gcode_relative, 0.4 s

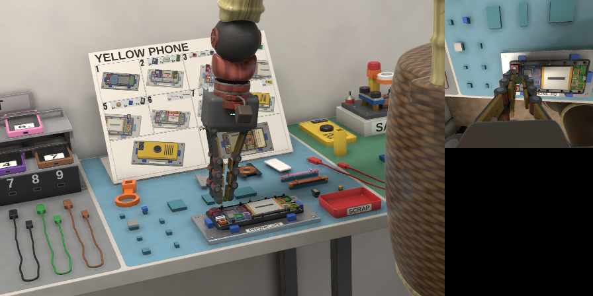R 468 239 872, 5 15 -99, -20 -97 -15, 11. Base. Camera -623 825 1386, 83 -45 -33, -50 -87 -7

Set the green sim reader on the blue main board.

G91 G1 X-16.0 Y-14.6 Z-13.9 A0.8 B-0.1 C-0.1 S8.7
